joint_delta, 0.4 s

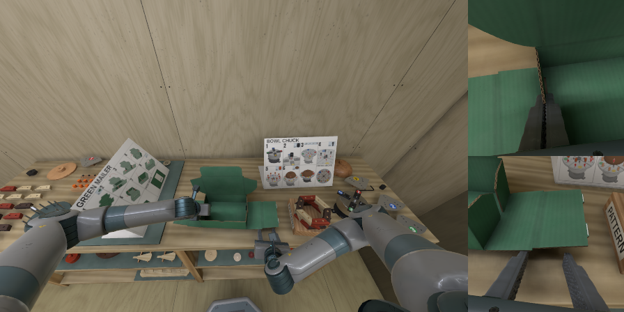R joints 44 36 -116 127 -17 -103 117, 425 -190 22, 75 -14 -64, -18 -98 0, 55. L joints 53 35 -92 110 27 -66 78, 561 98 19, 43 -17 -89, -18 -98 10, 3. Torso joints 901. Base. Camera 136 -8 774, 74 -8 -67, -10 -99 0

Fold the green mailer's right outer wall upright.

R502483514507512482487501 L502452479484469404504497 B500500500
